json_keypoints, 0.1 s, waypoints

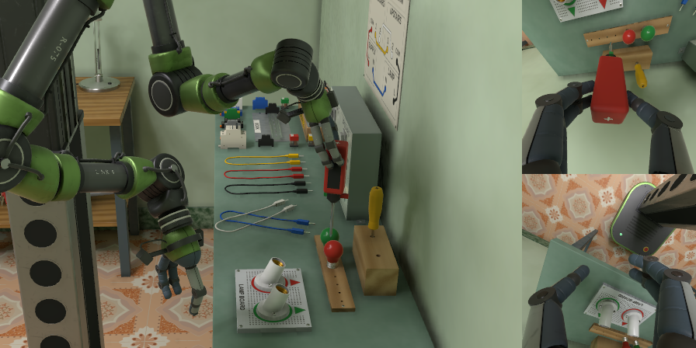R 161 -244 115, 0 0 -100, -57 82 0, 56, tips 0 -37 145, 12 36 146, -12 36 147. L 474 -27 310, 37 -12 -92, 28 96 -1, 36, tips 0 27 145, 12 -26 146, -12 -26 146. Base. Camera 227 -1395 906, 6 91 -42, 100 -6 1
{"right": {"points": [161.1, -243.5, 235.0, 182.6, -274.7, 115.0, 139.4, -212.5, 115.0], "thumb": [0.0, -37.0, 145.5], "index": [11.5, 35.5, 146.4], "middle": [-11.5, 36.1, 146.5]}, "left": {"points": [430.2, -13.3, 421.2, 481.7, -0.8, 310.0, 466.3, -54.1, 310.7], "thumb": [0.0, 27.0, 145.0], "index": [11.5, -25.7, 146.2], "middle": [-11.5, -25.6, 146.0]}, "base": [0.0, 0.0, 0.000]}

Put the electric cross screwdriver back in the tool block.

{"right": {"points": [160.5, -243.2, 235.0, 182.1, -275.1, 115.0, 138.2, -212.1, 114.9], "thumb": [0.0, -37.4, 145.4], "index": [11.5, 35.5, 146.1], "middle": [-11.5, 36.4, 146.7]}, "left": {"points": [509.8, -21.0, 408.3, 559.3, -11.0, 297.5, 551.1, -51.6, 297.9], "thumb": [0.0, -1.9, 134.4], "index": [11.5, 0.2, 136.4], "middle": [-11.5, -0.5, 137.3]}, "base": [-0.3, 0.2, 0.000]}
